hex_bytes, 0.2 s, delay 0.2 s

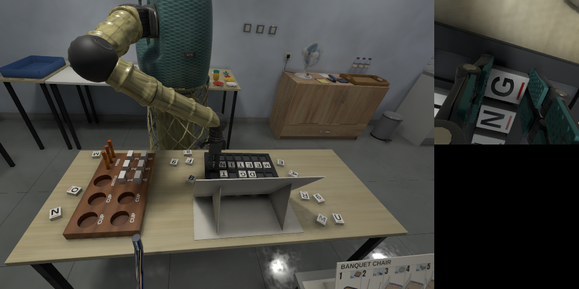R 39 667 750, 0 100 0, -7 0 100, 41. Base. Camera 705, 5 59 80, 100 -9 0

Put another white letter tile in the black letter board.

8007FA7FE80080080088A800800800
